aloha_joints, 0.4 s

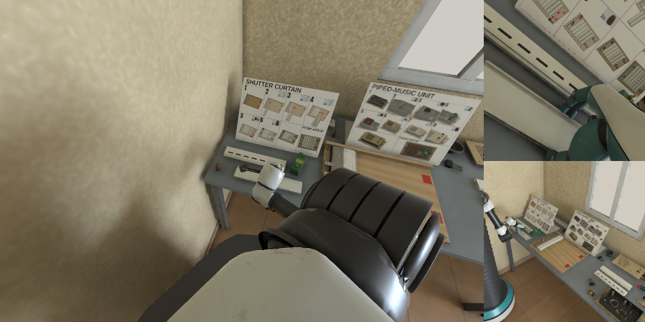R joints -21 22 99 -15 -64 75, 297 -432 795, 0 0 -100, 52 -86 0, 54, tips 15 13 124, 24 82 126, 6 82 125, -10 40 63, -21 39 57. Torso joints 449. Base. Head -42 54. Camera 44 -53 1542, 44 -39 -81, -67 -74 0
[-0.361, 0.388, 1.736, -0.269, -1.122, 1.302, 0.57, 0.015, 0.013, 0.124, 0.024, 0.082, 0.126, 0.006, 0.082, 0.125, -0.010, 0.040, 0.063, -0.021, 0.039, 0.057, 0.449, 0.000, 0.000, 0.000, -0.732, 0.944]

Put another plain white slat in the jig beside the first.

[-0.384, 0.431, 1.832, -0.228, -1.199, 1.301, 0.40, 0.016, 0.029, 0.122, 0.023, 0.073, 0.124, 0.006, 0.073, 0.123, -0.010, 0.040, 0.059, -0.020, 0.039, 0.054, 0.449, 0.000, 0.000, 0.000, -0.731, 0.944]
